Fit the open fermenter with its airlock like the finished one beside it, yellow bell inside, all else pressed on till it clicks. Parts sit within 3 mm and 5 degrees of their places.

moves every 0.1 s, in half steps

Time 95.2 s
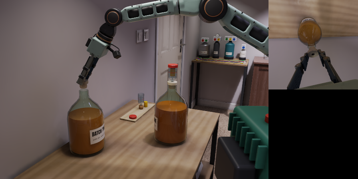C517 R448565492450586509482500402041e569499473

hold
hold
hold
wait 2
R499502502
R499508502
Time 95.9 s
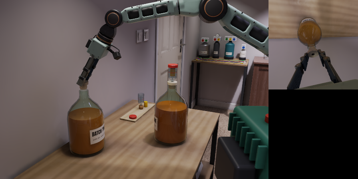C517 R448566492450586509482499402041e569499473

R499512504
R499512502
R499510502
R500510500
R500512500
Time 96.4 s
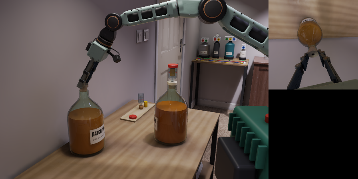C517 R447569493451586509482499402041e568500473

R500512500
R500512500
R500516500
R498520499
R498524499501500498500
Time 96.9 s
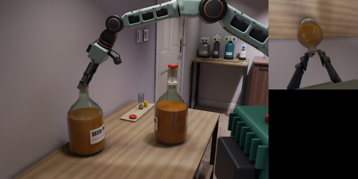C517 R448571493450586509482500402041e569499473

R498524499
R498522499
R498526499
R498530499
R497536501
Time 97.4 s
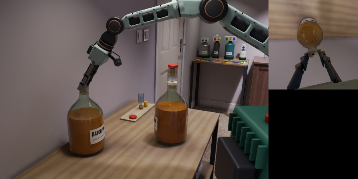C517 R448572493449586509482500402041e569499473

R497540501
R497544501
R498548499
R498544499
R498544499
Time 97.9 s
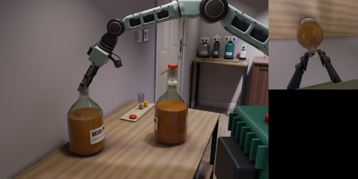C517 R448573493448585509482500402041e568500473

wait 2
R497532501
R497520501
R498512499
R498504499
R498502499
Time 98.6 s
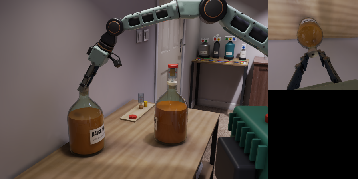C517 R448573493450586509482500402041e569500473

R498502499501500498515
hold
hold
hold
hold
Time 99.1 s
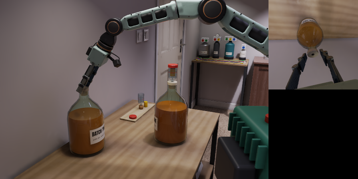C517 R447573493450586509482500402057e568500473

hold
R506484500
R513468498
R520458503
R524464511500502500500
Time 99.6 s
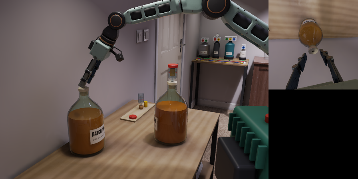C517 R450568493450586509482500402057e571496473

R533476531500506500500
R545490552500510500500
R554504575500514500500
R558516587499516502500
R560526592499516502500
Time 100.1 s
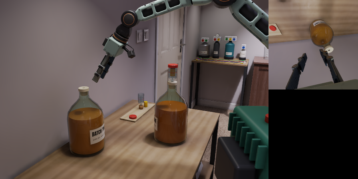C517 R462566508450586514472500404057e580486477

R558530591500516500500
R558534593502516501500
R555534590501516503500
R558538591502516501500
R557540591500516500500
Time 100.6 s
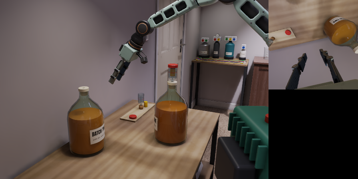C517 R478575533452585522458500409057e586483485

R555542590500516500500
R555542590501516503500
R555542590501516503500
R555544588502516501500
R553544589502516501500
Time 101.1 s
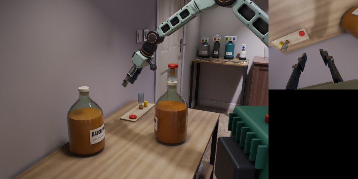C517 R494588559455584531444500417057e589485494

R553546589502516501500
R553546587501516503500
R553548589501518503500
R549548588502516501500
R548550585502516501500
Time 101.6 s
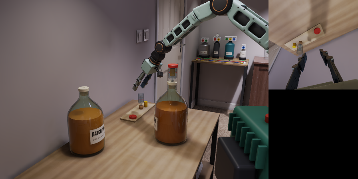C517 R508601583459583538432500427057e591493506

R546552585502514501500
R541552581502514501500
R524544562502510501500
R513534541502506501500
R503522522
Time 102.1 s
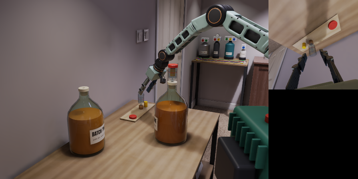C517 R516612600462582542425500433057e591505516

R500514513
R498506506
hold
R498500499
hold
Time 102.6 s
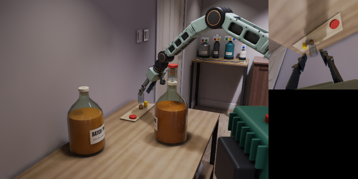C517 R516614601462582543425500433057e590507517

hold
R495506507
R489514513
R485526518
R482532519
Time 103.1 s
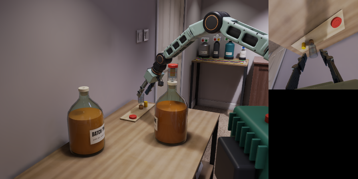C517 R513618604462582542425500433057e589512518

R486530516
R487524512
R490518509
R494514506
hold
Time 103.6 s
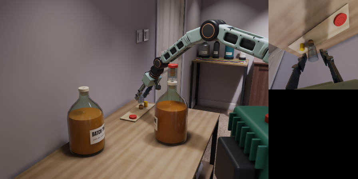C517 R510623607462582542425500433057e587520521

hold
R500500500500502500469
hold
R500500500500500500500
hold
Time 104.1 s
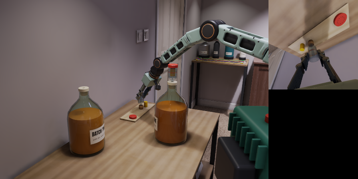C517 R511623607462582543425500434037e587520520

hold
hold
hold
hold
R500486500
R500472500
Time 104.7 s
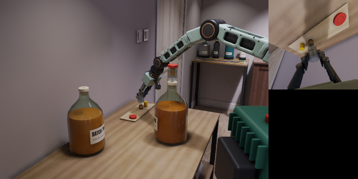C517 R510622607462582543425500434037e587519520

R500454500
R499442497
R491438484500498500500
R480440467500494500500
R469444444500490500500
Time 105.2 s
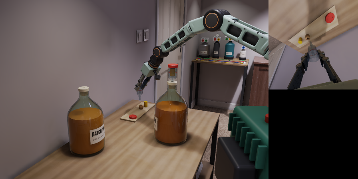C517 R508606602461582542427500432037e588509517

R460444428500488500500
R455446418500486500500
R454448415498486499500
R454452415498486499500
R453452417500486500500
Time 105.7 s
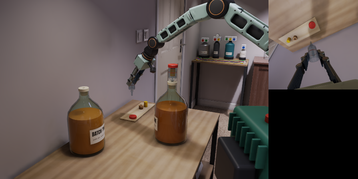C517 R496592580456582536436500423037e587496506

R452454415500486500500
R454454415500486500500
R454454415500484500500
R452454415498484499500
R452454415498486499500
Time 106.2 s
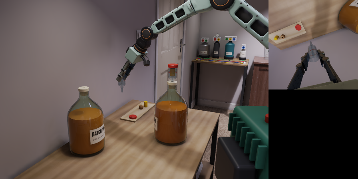C517 R483579557451582530447500415037e586489495

R452454415500486500500
R454454415500486500500
R453454417500486500500
R453454417500486500500
R454456415500486500500
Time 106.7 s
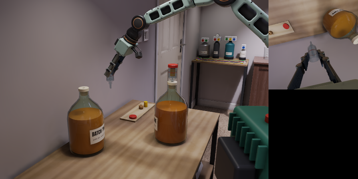C517 R470567534448582523459500409037e584485485

R452454415500486500500
R452456415500486500500
R452456415499486502500
R452456415499486502500
R452458415500486500500
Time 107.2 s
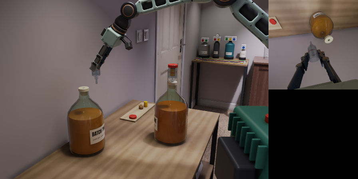C517 R457555511445582516471500404037e580486478

R454464415500486500500
R458472423500486500500
R466482436500488500500
R477496458
R486506474499496502500
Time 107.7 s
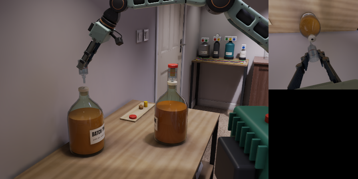C517 R448550494444582512480501402037e574491472

R493508489
R497508497
R498506499
hold
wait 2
R502502501498500499500
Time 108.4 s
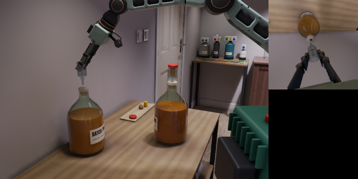C517 R447551493444582511481500402037e573492471

R503506499
R501510498496500499500
R501512498496500501500
R501512498
R501512498
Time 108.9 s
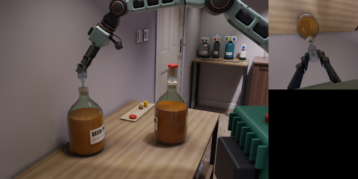C517 R448554493444582509481497402037e574492472

R500512500
R500512500
R500512500
R500512500
R500512500
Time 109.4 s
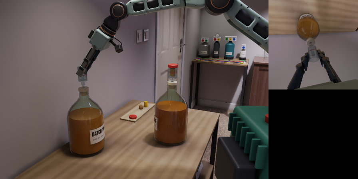C517 R448557493444582509481497402037e574492473

R500512500
R500512500
R500512500
R500512500
R500512500
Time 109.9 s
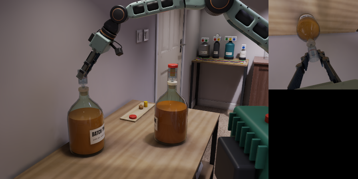C517 R448560493444582509481497402037e573492473

R500516500
R498520499499500497500
R498526499
R498530499
R498536499
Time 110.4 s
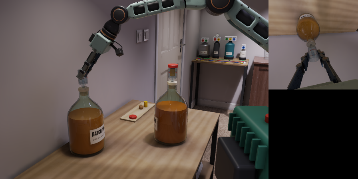C517 R448560493443582509481497402037e573492473

R498538499
R498544499
R498548499
hold
hold
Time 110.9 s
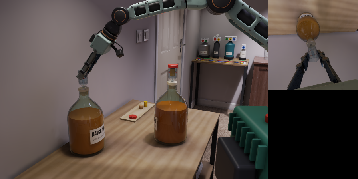C517 R448560493442581509481498402037e574492473

R498536499
R498522499
R499512497
R499504497
R499502497
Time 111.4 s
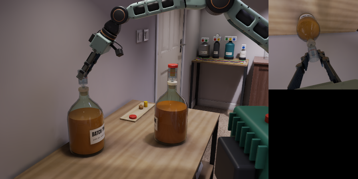C517 R448560493443582509481498402037e574492473

R499502497499500497514
hold
hold
hold
hold
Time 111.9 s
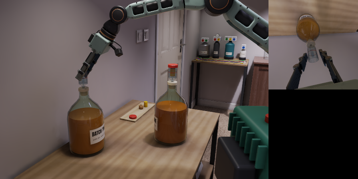C517 R448560492444582509481497402051e573493472

hold
hold
R506484500
R515466499
R524448498
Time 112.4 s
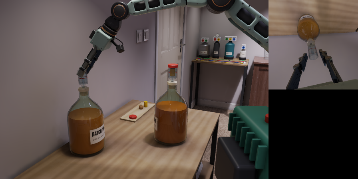C517 R450555492444582509481497402051e575491472

R528442499
R531454507500502500500
R533472520500506500500
R539494544501510498500
R549512565501514498489
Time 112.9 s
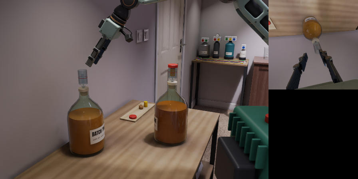C517 R459547499445583512476498403051e583482472

R553528577502518501500
R554536581502520501500
R552544585500520500500
R550546586500520500500
R548548585500520500500
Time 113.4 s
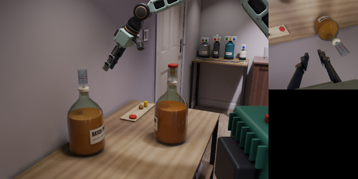C517 R474558521447582522458498409040e590477476

R548548583502520501500
R547550583502520501500
R545552580500520500500
R545554582500520500500
R543554581502520501500
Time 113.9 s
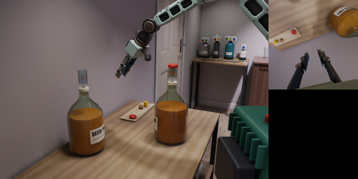C517 R485571541451581531444498417040e590478481

R543554581502520501500
R543554581502520501500
R543554581502520501500
R543556581502520501500
R541556581502518501500
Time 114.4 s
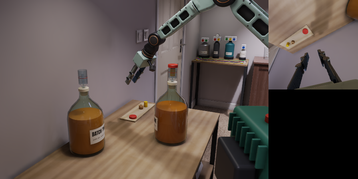C517 R498587565458581542428499430040e586485488

R541558581504520501500
R543560581504520501500
R538558578504518501500
R539558580502518501500
R538560578502518501500
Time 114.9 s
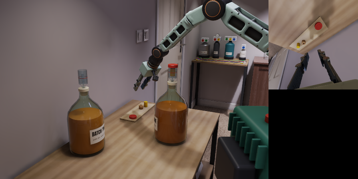C517 R509603587465579550417499444040e581496497

R540562578504520501500
R537562579504518501500
R534562576504516501500
R532562571504516501500
R524556558504512501500
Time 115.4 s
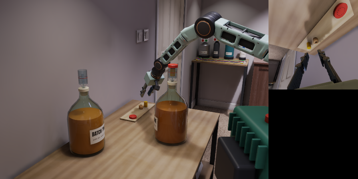C517 R518620608474578557409500458040e577514507

R512542543504508501500
R506526525
R500518513502502501500
R498508506
hold
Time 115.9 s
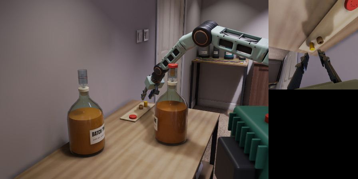C517 R519626613475577559408500461040e576523510

hold
R501500498
R500502500
R499510504
R497520509
R496526511
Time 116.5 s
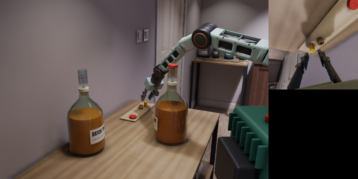C517 R519629614475577559408500461040e576525511

R496524511
R497518509
R498512506
R499506504
hold
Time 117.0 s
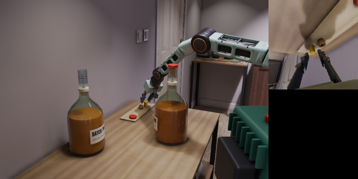C517 R518632616475577559408500461040e576530513

hold
R500500500500500500480
hold
hold
hold
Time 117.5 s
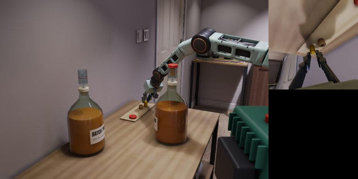C517 R518632616475577559408500461023e576531513

R500500500500500500495
hold
hold
R500488500
R499474497
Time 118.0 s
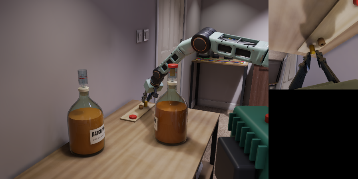C517 R518631616475577559408500461022e576530513

R495458492500498500500
R490448481500496500500
R481434463500492500500
R470422447498488499500
R464420436498484499500
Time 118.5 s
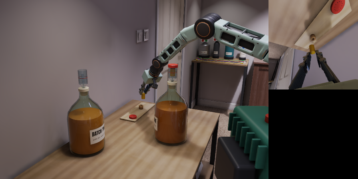C517 R513613607470576557411499454022e577515508

R461428431499482497500
R458432427501482498500
R455434424500484500500
R456436422500482500500
R458438423498482499500
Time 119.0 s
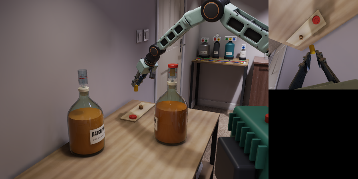C517 R502596586462576552420500440022e580498497

R454440422498482499500
R455440420498482499500
R453442419500480500500
R455442420500480500500
R455444420500482500500
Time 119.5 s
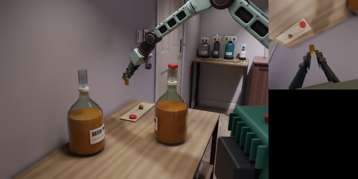C517 R489579565453577544432500427022e584487488

R453444419500482500500e518472479
R453446419498482499500e517476483
R455442420498480499500
R453446417500480500500
R452446417499480502500
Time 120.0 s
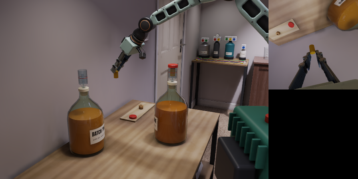C517 R477565543447577535446500416022e587480482

R452448417499482502500
R452446417500482500500
R452450417500480500500
R452452417500480500500
R452454417500482500500
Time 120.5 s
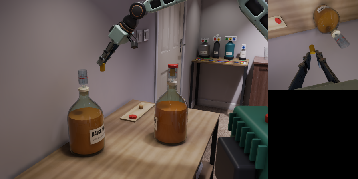C517 R463550520441577525462500408022e587479476

R452456415500482500500
R450458414499480502500
R450460416499480502500
R455470424500484500500
R462484435500486500500
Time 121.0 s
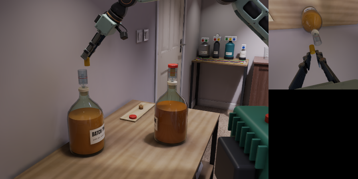C517 R451541498438577515477500403022e581483472

R472496454499490502500
R484504473499494502500
R493508489
R498510495500498500500
hold
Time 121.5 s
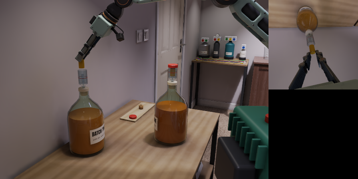C517 R447542492437577512481500402022e578486471

hold
hold
R500506500
R500514500
R501522503
R502526501
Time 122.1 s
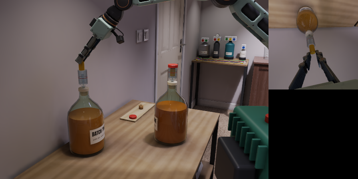C517 R448545492437577512481500402022e578486471

R500526500
R500522500
R500518500
R500510500
hold
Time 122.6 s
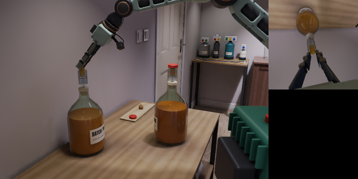C517 R448550493437577512481500402022e578486471

hold
hold
R500500500500500500513
hold
hold
